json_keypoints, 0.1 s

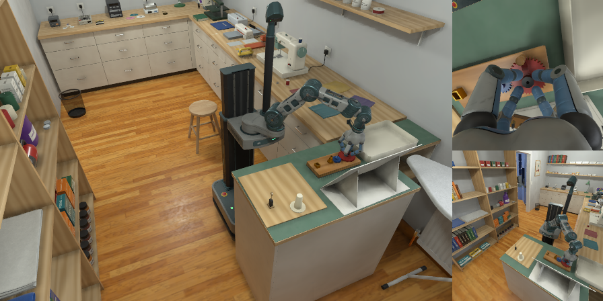R 520 370 957, -12 0 -99, 87 48 -11, 32, tips 0 -26 157, 25 0 157, 0 25 157, -26 0 158. Base. Camera 1497 -742 2070, -72 28 -63, 39 92 -3
{"arm": {"points": [534.0, 370.1, 1076.2, 496.9, 357.7, 959.8, 542.2, 382.4, 954.3], "thumb": [0.0, -25.7, 157.1], "index": [24.9, 0.0, 157.0], "middle": [0.0, 25.2, 157.3], "ring": [-25.6, 0.0, 157.8]}, "base": [0.0, 0.0, 0.000]}

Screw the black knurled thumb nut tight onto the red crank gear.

{"arm": {"points": [534.0, 369.4, 1077.0, 504.6, 348.3, 959.7, 534.0, 390.2, 956.0], "thumb": [0.0, -25.8, 157.1], "index": [25.0, 0.0, 157.0], "middle": [0.0, 25.8, 157.3], "ring": [-25.7, 0.0, 157.8]}}
